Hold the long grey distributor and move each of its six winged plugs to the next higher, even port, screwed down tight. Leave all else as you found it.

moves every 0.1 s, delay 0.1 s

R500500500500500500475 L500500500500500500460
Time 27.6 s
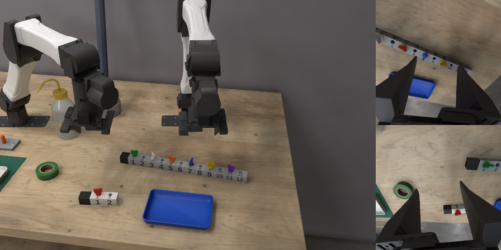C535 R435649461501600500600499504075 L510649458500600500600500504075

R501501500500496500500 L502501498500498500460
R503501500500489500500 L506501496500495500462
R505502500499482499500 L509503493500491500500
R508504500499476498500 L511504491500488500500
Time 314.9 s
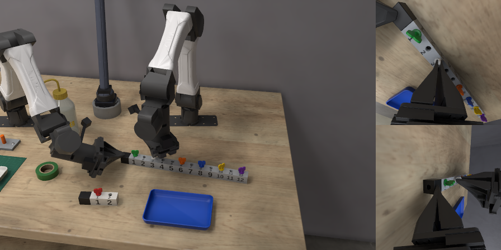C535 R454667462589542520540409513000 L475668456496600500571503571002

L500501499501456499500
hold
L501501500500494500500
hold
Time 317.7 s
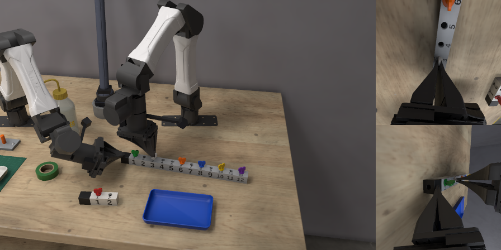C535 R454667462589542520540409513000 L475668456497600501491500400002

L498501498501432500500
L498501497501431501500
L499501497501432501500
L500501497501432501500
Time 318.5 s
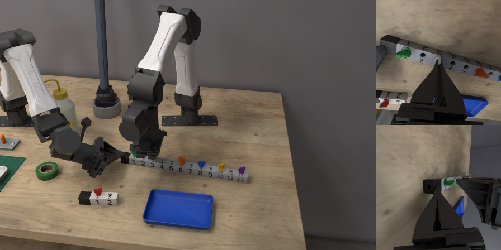C535 R454667462589542520540409513000 L475668456497600501599503512002

L502501498501432500500
L501501499501432500500
L501502499501435500500
L500502499501456499500
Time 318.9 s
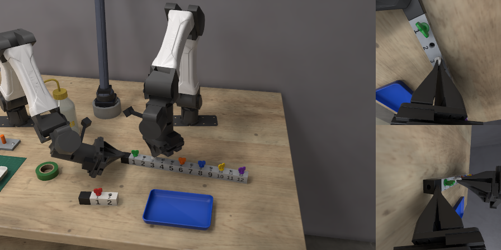C535 R454667462589542520540409513000 L475667456497600500555502584002

hold
L500502499
L500502499499499500500
hold
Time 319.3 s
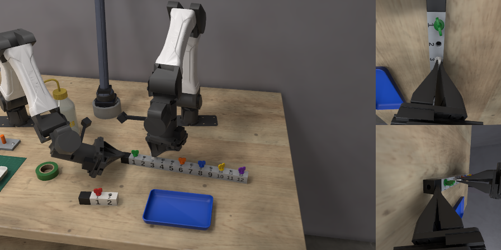C535 R454667462589542520540409513000 L475667456497600500539501592002

L500502499499503500530
L500501498499524500500
L501501498498548499500
L500500497498564500500
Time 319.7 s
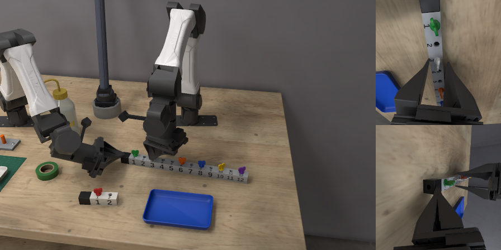C535 R454667462589542520540409513000 L475668456497600500555502584032

L500500499498569500500
L499500500498569500500
L498501501498569500500
L498501501498569500500
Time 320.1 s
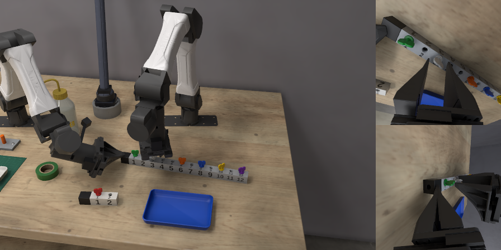C535 R454667462589542520540409513000 L475668455497600500600503499032

L499501502498569499500
L499500502498569499500
L499500502499569500500
L500500502499569500500
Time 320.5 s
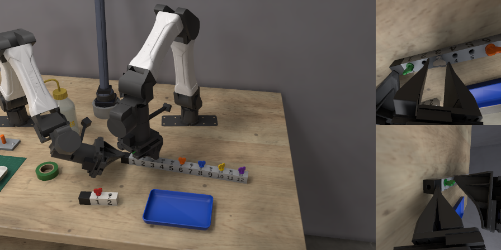C535 R454667462589542520540409513000 L474668456497600500562502422032

L500500502498569500500
L501500501498569500500
L502499500498565500500
L501500500499545500500
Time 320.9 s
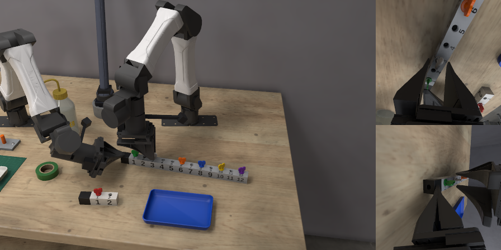C535 R454667462589542520540409513000 L475668457497600500479500402032

hold
hold
hold
L500500499500499500468
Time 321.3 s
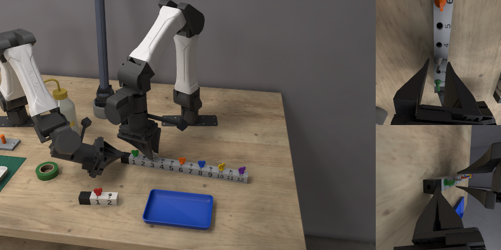C535 R454667462589542520540409513000 L475668457497600501462500408032

L500500499500493500500
L499500499500473500500
L499501499501451500500
L498501499501437500500
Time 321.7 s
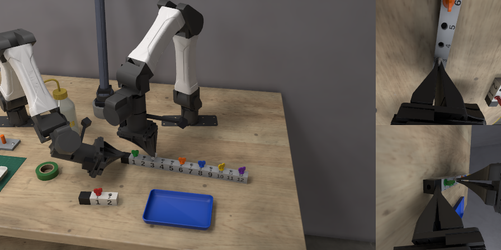C535 R454667462589542520540409513000 L475668456497600501492500400002

L499500498502432500500
L499500498502431500500
L499500498501431500500
L499500498501431500500
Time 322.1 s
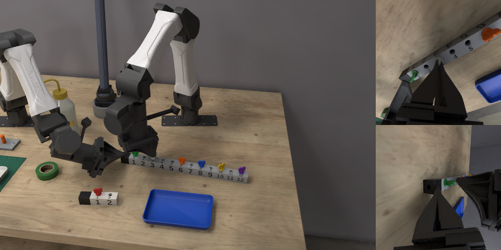C535 R454667462589542520540409513000 L475668456498600501563502422002

L500500498501431500500
L500501498501431500500
L501501498501432500500
L501501498501431500500
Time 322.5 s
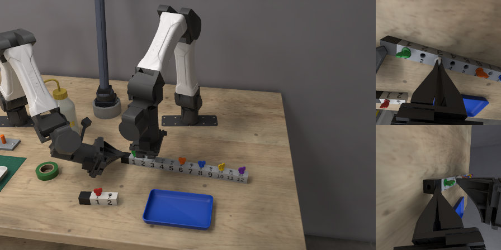C535 R454667462589542520540409513000 L475667456497600500599503511002

L501501498501431500500
L501501499502431500500
L500501499501435500500
L500502499501456500500
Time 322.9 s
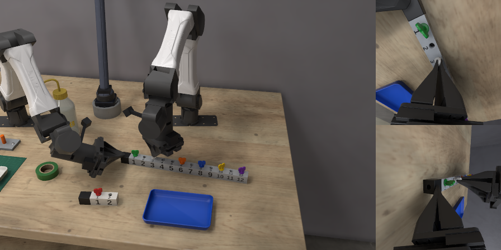C535 R454667462589542520540409513000 L475667456497600500555502584002

L500502499500479500500
hold
hold
L500501499499525500530
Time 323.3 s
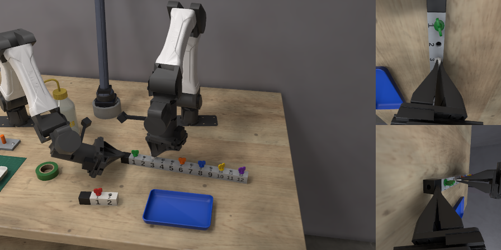C535 R454667462589542520540409513000 L475667456497600500539501592002

L501501498498550500500
L501501498498566499500
L500500499498569499500
L499501500498570500500
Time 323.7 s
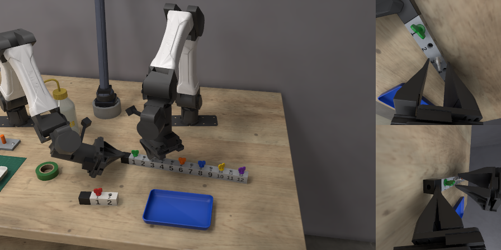C535 R454667462589542520540409513000 L475667456497600500590502543032

L499501500498569500500
L499501500498569500500
L499500501498569500500
L499500501498569500500
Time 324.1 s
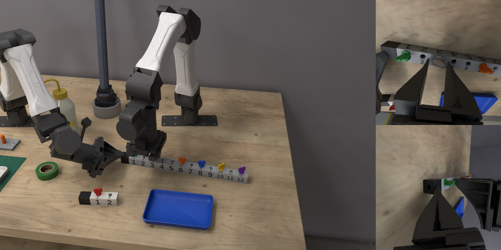C535 R454667462589542520540409513000 L475668456497600500590503456032

L499500501498569500500
L500500501499569500500
L500500501498569500500
L501500501498569500500
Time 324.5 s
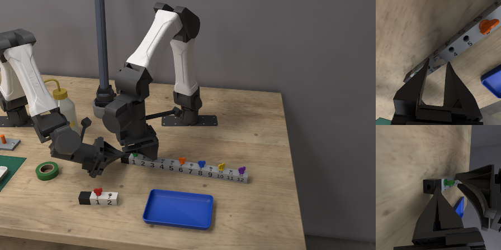C535 R454667462589542520540409513000 L474668456497600500522501402032

L501500501498565500500
L501500501499545500500
L500500500
hold
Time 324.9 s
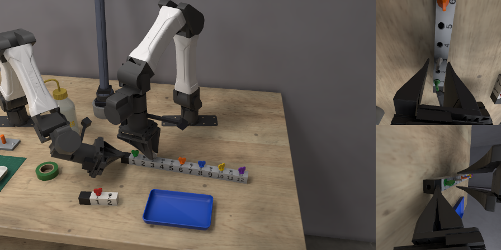C535 R454667462589542520540409513000 L475668457497600501462500408032

hold
L500500500500499500468
L500501500500493500500
L499501499500472500500
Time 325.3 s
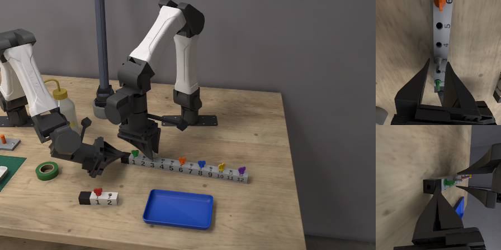C535 R454667462589542520540409513000 L475668457497600501464500407007

L498500499501451500500
L498500499502436500500
L498500499501432500500
L498500498501432500500
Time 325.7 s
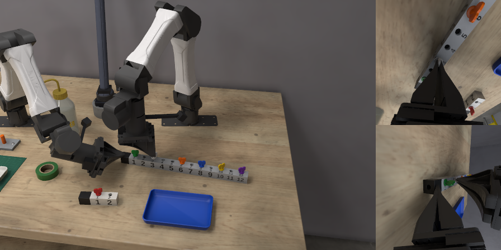C535 R454667462589542520540409513000 L475668456498600501534501406002

L499500498501431500500
L500500498501431501500
L500500498501431501500
L500500497502432500500
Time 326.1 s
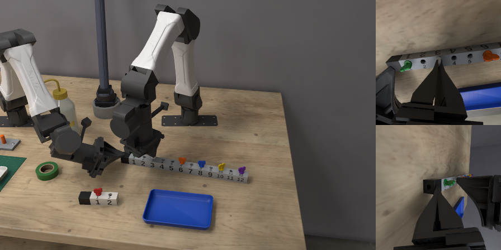C535 R454667462589542520540409513000 L475668456497600500595503468002

L501501497502432500500
L501501497501431500500
L501501498501431500500
L500501498501432500500
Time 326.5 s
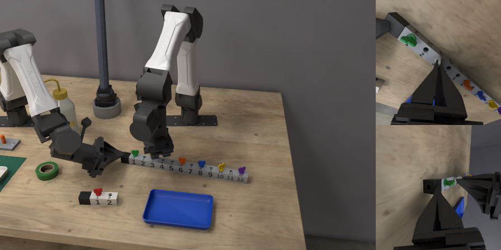C535 R454667462589542520540409513000 L475667456496600500585503553002

L500501499501436499500
L500501499501456499500
hold
hold
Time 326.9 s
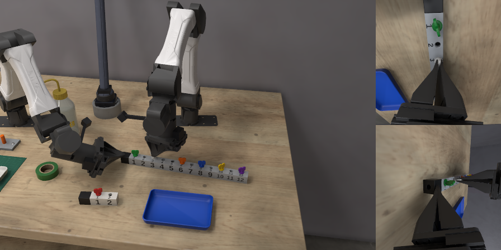C535 R454667462589542520540409513000 L475667456497600500540501592002

L499502499499499500500
hold
hold
L500501498499525500530
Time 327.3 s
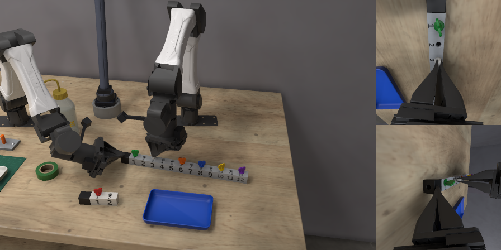C535 R454667462589542520540409513000 L475667456497600500539501592002

L501500498498549500500
L501500497498566500500
L500500498498568500500
L499501499498569500500
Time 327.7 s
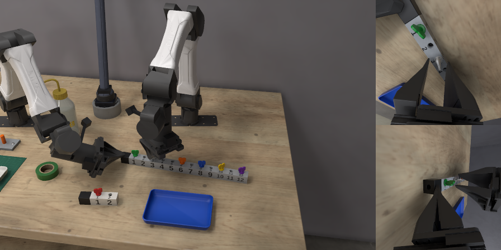C535 R454667462589542520540409513000 L475667455497600500590503543032

L499501501498570500500
L499500501498570500500
L499500501498569500500
L499500501498569500500
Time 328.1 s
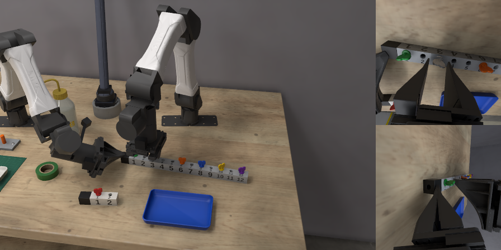C535 R454667462589542520540409513000 L475667456497600500594503466032

L500500502498570499500
L500500502498570499500
L500500501499569500500
L501500500499569500500
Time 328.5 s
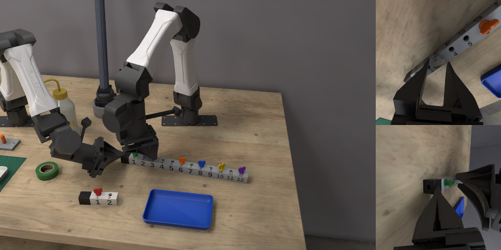C535 R454667462589542520540409513000 L475668456497600500522501402032

L502499500498565500500
L501499500499545500500
L500500500
L500500500500506500500
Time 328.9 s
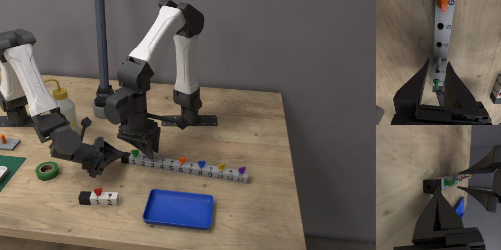C535 R454667462589542520540409513000 L475667456498600501463500407032

hold
hold
L501500500500498500468
L501501500500492500500
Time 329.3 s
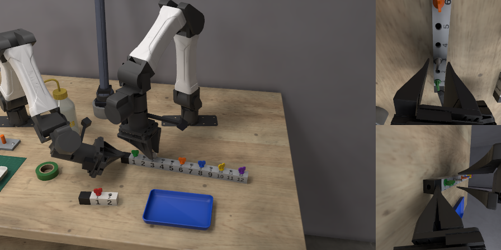C535 R454667462589542520540409513000 L475667456498600501462500408030

L500501501500472500500
L498501500501451500500
L498501500502436500500
L498500499502432500500
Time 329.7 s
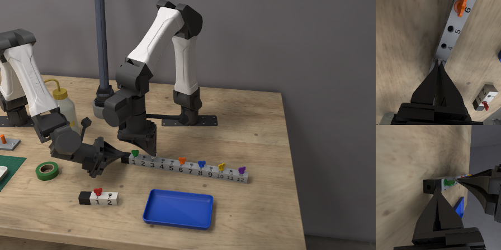C535 R454667462589542520540409513000 L475668457498600501512501401002

L498500499501431500500
L498500498501432500500
L498501498501432501500
L499501497501431501500
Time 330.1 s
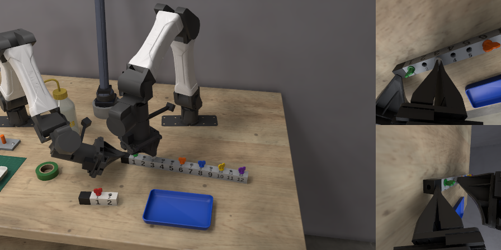C535 R454667462589542520540409513000 L475667457497600501585503447002

L500500497501431500500
L500501497501431500500
L500501498501432500500
L500501498501431500500
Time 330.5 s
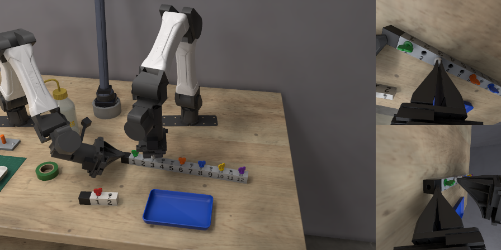C535 R454667462589541520540409513000 L475667456496600500595503532002

L500501498501431499500
L500501499501435499500
L500501499501456499500
L500502499500479500500
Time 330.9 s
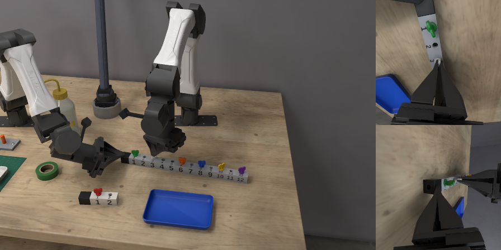C535 R454667462589541520540409513000 L475667456497600500548502588002

hold
hold
L501501499499525499530
L501501499499550499500
